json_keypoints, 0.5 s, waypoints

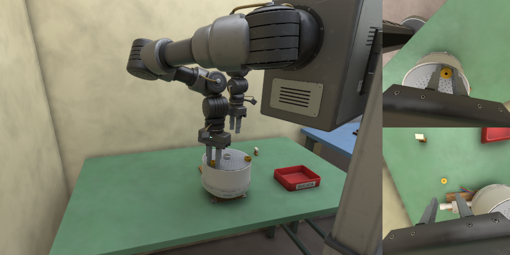R 478 -141 198, 0 0 -100, -95 31 0, 42. L 335 138 178, 0 0 -100, 97 23 0, 26. Base. Camera -210 676 596, 73 -58 -35, -62 -78 0
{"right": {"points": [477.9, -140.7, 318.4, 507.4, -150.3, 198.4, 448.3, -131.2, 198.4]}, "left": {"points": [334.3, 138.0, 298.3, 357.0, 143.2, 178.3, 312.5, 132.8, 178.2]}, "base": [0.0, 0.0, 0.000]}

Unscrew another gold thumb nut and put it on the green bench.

{"right": {"points": [478.1, -140.4, 318.0, 507.7, -150.0, 198.0, 448.5, -130.9, 198.0]}, "left": {"points": [333.7, 137.6, 297.7, 340.5, 145.6, 177.8, 327.7, 130.2, 177.7]}, "base": [0.0, 0.0, -0.001]}
